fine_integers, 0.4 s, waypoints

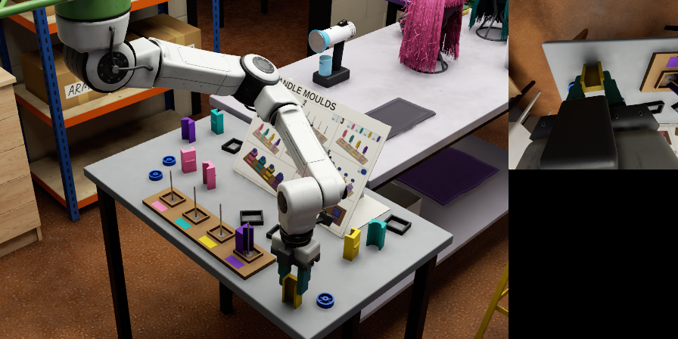R 538 -348 918, 0 0 -100, -15 99 0, 37. Base. Camera -291 -1131 1944, 57 62 -54, 74 -67 0
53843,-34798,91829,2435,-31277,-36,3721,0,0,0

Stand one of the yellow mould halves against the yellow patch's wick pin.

54159,-31708,97845,4681,-31038,4,37,13,6,1
